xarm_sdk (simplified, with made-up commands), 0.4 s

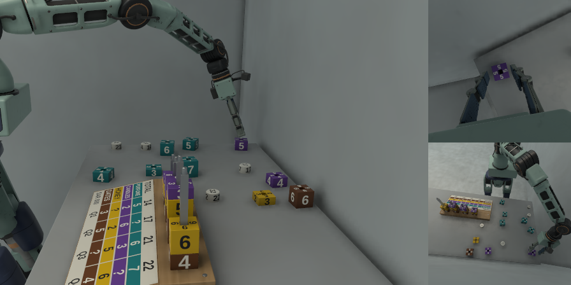R 744 268 876, 36 -9 -93, -26 -96 -1, 58. Base. Camera 308 -993 1197, 25 93 -27, 97 -25 4
arm.set_servo_cartesian([744.2, 267.7, 875.7, -179.5, -21.8, -15.5])
arm.set_gripper_position(356)
base.move(0.0, 0.0, 0.0)

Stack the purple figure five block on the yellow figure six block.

arm.set_servo_cartesian([743.6, 268.1, 835.4, -179.6, -22.3, -15.4])
arm.set_gripper_position(196)
base.move(0.0, -0.1, 0.0)
